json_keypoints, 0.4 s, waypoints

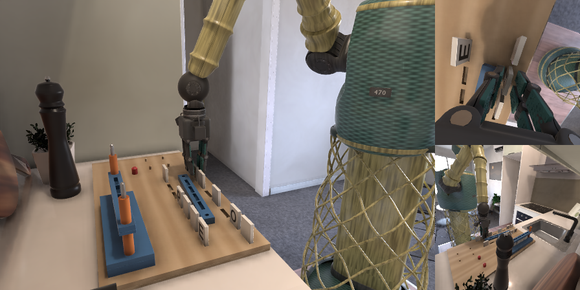R 627 -381 58, 0 0 -100, -88 47 0, 23. Base. Camera 1230 186 381, -74 -60 -30, -63 78 0
{"arm": {"points": [627.2, -380.9, 178.5, 646.4, -391.3, 58.5, 608.3, -370.9, 58.4]}, "base": [0.0, 0.0, 0.000]}

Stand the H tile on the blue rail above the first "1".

{"arm": {"points": [627.2, -381.1, 177.6, 636.4, -386.1, 57.6, 618.5, -376.5, 57.6]}, "base": [0.1, 0.0, 0.000]}
